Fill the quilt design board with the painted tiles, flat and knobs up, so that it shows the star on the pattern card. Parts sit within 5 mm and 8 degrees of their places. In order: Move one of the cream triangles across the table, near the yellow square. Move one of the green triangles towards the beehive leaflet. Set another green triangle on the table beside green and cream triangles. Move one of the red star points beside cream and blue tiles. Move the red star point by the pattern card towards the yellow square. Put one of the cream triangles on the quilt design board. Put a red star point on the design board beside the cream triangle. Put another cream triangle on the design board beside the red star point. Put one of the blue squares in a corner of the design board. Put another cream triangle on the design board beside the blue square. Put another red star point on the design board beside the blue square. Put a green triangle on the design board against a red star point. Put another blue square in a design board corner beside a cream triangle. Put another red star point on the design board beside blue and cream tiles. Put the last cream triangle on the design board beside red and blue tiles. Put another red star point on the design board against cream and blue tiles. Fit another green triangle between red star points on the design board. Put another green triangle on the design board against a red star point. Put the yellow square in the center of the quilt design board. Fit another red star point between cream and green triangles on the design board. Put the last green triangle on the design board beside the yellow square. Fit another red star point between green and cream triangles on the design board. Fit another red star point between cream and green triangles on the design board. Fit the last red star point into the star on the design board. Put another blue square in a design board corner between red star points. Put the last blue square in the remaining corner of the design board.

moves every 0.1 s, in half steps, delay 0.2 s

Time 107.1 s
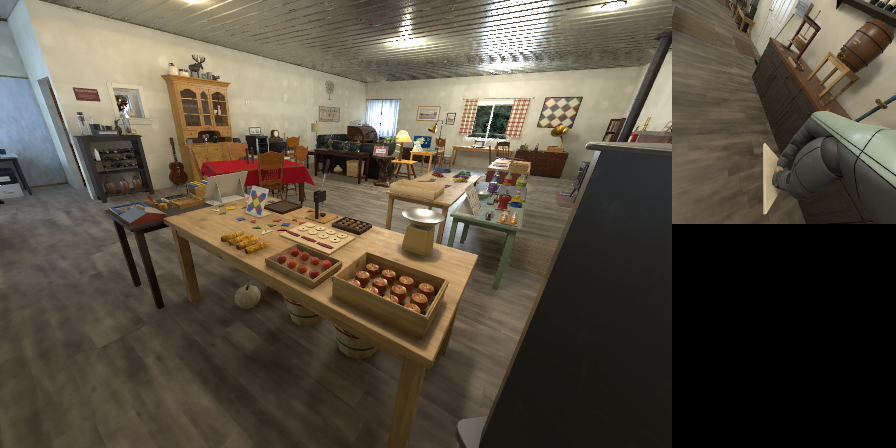C522 R720618307501600499598500518000t519542649i522569650m508553580r487550571e633620291

B560504567
B558504566
B556504565
B555504562
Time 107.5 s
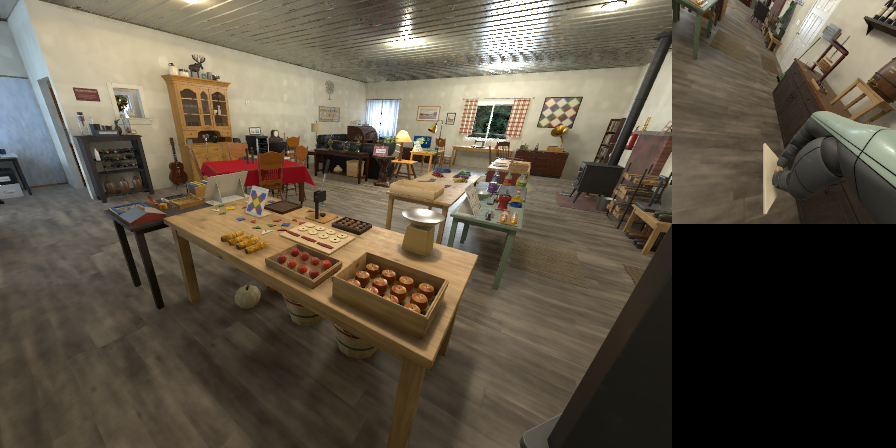C522 R739618338501600500592500539000t519542649i522569650m508553580r487550571e656620303

B553504559
B551503556
B548503553
B545503551
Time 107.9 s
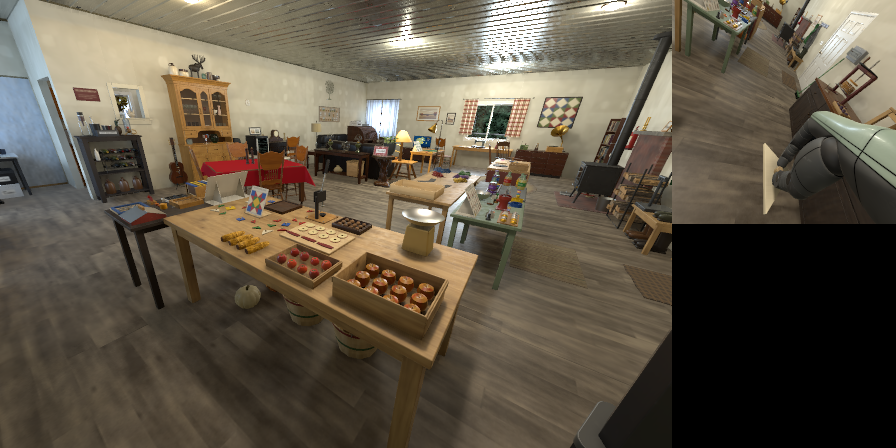C522 R749618369501600500583500556000t519542649i522569650m508553580r487550571e675620319

B542503548
B539503544
B536502539
B533502534
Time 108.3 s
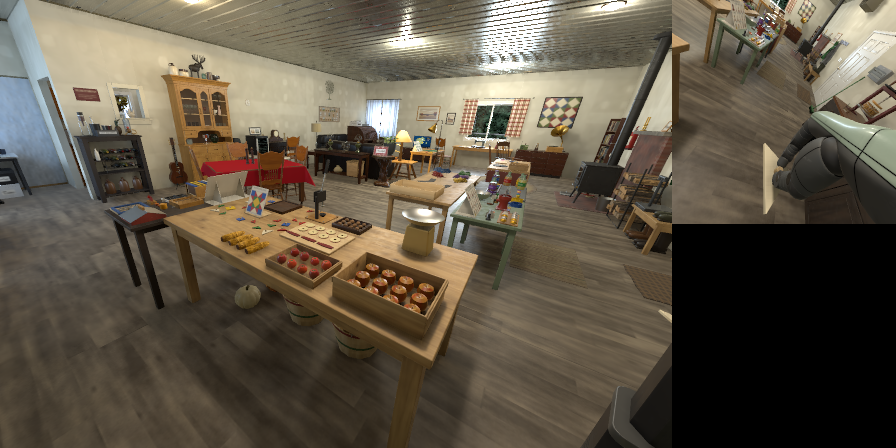C522 R753618395501600500573500568000t519542649i522569650m508553580r487550571e687620333

B529502531
B525502526
B521501521
B517501516
